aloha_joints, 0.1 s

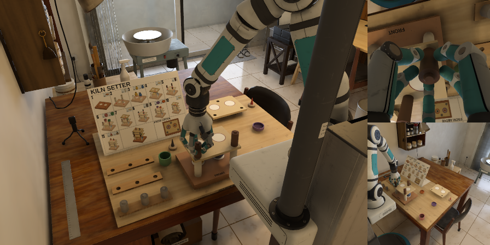R joints -34 14 131 2 35 7, 378 218 178, -2 1 -100, 91 42 -1, 33, tips 0 -25 146, 24 -8 145, 15 20 145, -14 20 146, -23 -7 146. Torso joints 740. Base. Camera -374 554 860, 77 -29 -57, -38 -93 -4
[-0.586, 0.245, 2.290, 0.033, 0.618, 0.130, 0.21, 0.000, -0.025, 0.146, 0.024, -0.008, 0.145, 0.015, 0.020, 0.145, -0.014, 0.020, 0.146, -0.023, -0.007, 0.146, 0.740, 0.000, 0.000, 0.000]

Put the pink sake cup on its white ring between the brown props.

[-0.586, 0.245, 2.289, 0.033, 0.618, 0.131, 0.25, 0.000, -0.028, 0.146, 0.027, -0.009, 0.146, 0.016, 0.023, 0.146, -0.016, 0.023, 0.146, -0.026, -0.008, 0.146, 0.740, 0.000, 0.000, 0.000]
